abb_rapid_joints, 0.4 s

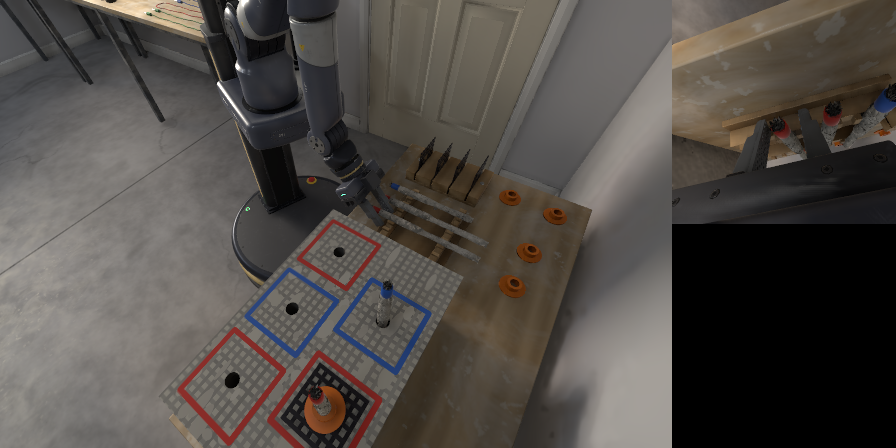R joints -3 60 118 -21 -39 2, 478 75 29, 60 26 -76, -40 92 0, 34. Torso joints 473. Base. Camera 850 -226 609, -56 27 -79, 50 86 -6
MoveAbsJ [-3.3,60.2,117.6,-21.3,-39.0,1.5], vmax, fine, tool0;
g_MoveTo 34.4;
Set_torso [473.3];
Set_base [0.0,0.0,0.0];

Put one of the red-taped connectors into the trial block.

MoveAbsJ [-3.3,60.2,117.5,-21.3,-38.9,1.6], vmax, fine, tool0;
g_MoveTo 0.4;
Set_base [-0.2,0.0,0.0];
